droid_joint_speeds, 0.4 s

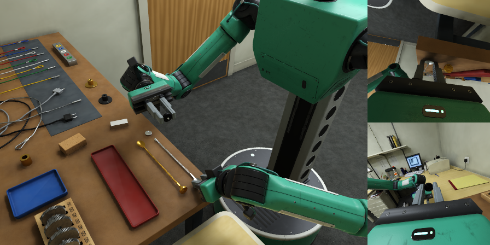R joints 38 18 -24 100 -80 59 -43, 621 -7 215, 13 99 0, 99 -13 -7, 22. L joints 41 37 -45 102 -92 70 -46, 573 84 16, 2 -75 -67, 100 2 0, 23. Torso joints 546. Camera 917 463 651, -46 -62 -64, -80 60 1

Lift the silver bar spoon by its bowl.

[0.00, 0.00, 0.00, 0.00, 0.00, 0.00, 0.00, 1.00, 0.01, 0.00, 0.00, 0.01, 0.00, 0.01, 0.02, 1.00, 0.000]
